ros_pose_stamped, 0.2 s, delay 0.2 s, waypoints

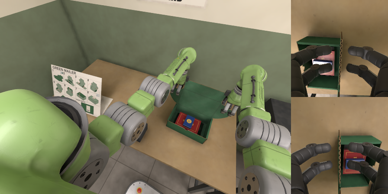R 696 -148 195, -6 0 -100, -100 -4 6, 27, tips 18 -21 131, 18 22 131, -18 21 130, -18 -21 130. L 692 152 196, -6 -1 -100, 100 3 -6, 26, tips 18 21 131, 18 -21 131, -18 -21 131, -18 21 131. Base. Camera 104 39 815, 55 33 -77, 51 -86 0
right_pose: {position: {x: 0.6965, y: -0.1480, z: 0.1951}, orientation: {x: 0.722, y: -0.691, z: -0.022, w: 0.021}}
right_gripper: {position: 0.0265}
right_thumb: {thumb_x: 0.0182, thumb_y: -0.0210, thumb_z: 0.1307}
right_index: {index_x: 0.0184, index_y: 0.0215, index_z: 0.1307}
right_middle: {middle_x: -0.0184, middle_y: 0.0213, middle_z: 0.1302}
right_ring: {ring_x: -0.0184, ring_y: -0.0213, ring_z: 0.1304}
left_pose: {position: {x: 0.6920, y: 0.1518, z: 0.1961}, orientation: {x: -0.697, y: -0.716, z: 0.023, w: 0.020}}
left_gripper: {position: 0.0261}
left_thumb: {thumb_x: 0.0184, thumb_y: 0.0212, thumb_z: 0.1306}
left_index: {index_x: 0.0184, index_y: -0.0210, index_z: 0.1306}
left_middle: {middle_x: -0.0184, middle_y: -0.0209, middle_z: 0.1306}
left_ring: {ring_x: -0.0184, ring_y: 0.0209, ring_z: 0.1306}
base: {forward: 0.0000, left: 0.0000, turn_left: 0.000}

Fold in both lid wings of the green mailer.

right_pose: {position: {x: 0.6965, y: -0.1476, z: 0.1877}, orientation: {x: 0.722, y: -0.692, z: -0.021, w: 0.020}}
right_gripper: {position: 0.0266}
right_thumb: {thumb_x: 0.0182, thumb_y: -0.0218, thumb_z: 0.1306}
right_index: {index_x: 0.0184, index_y: 0.0214, index_z: 0.1308}
right_middle: {middle_x: -0.0184, middle_y: 0.0220, middle_z: 0.1304}
right_ring: {ring_x: -0.0184, ring_y: -0.0212, ring_z: 0.1305}
left_pose: {position: {x: 0.6913, y: 0.1516, z: 0.1898}, orientation: {x: -0.697, y: -0.716, z: 0.022, w: 0.019}}
left_gripper: {position: 0.0265}
left_index: {index_x: 0.0184, index_y: -0.0214, index_z: 0.1302}
left_middle: {middle_x: -0.0184, middle_y: -0.0214, middle_z: 0.1303}
left_ring: {ring_x: -0.0184, ring_y: 0.0213, ring_z: 0.1302}
base: {forward: 0.0003, left: 0.0002, turn_left: 0.000}
